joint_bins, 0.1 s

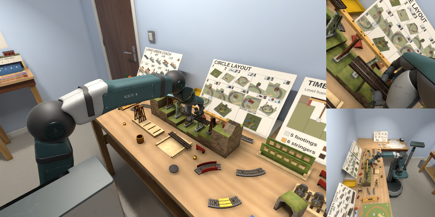R joints 96 6 90 46 -10, 13 -543 132, -10 -1 -99, 3 -100 0, 11, tips 17 28 106, 18 64 108, 6 44 63. Torso joints 386. Base. Camera -384 -57 562, 67 -54 -51, -65 -76 -7

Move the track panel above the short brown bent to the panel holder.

125 119 145 119 128 0 128 128 128 128 128 128 128 128 128 128 128 128 128
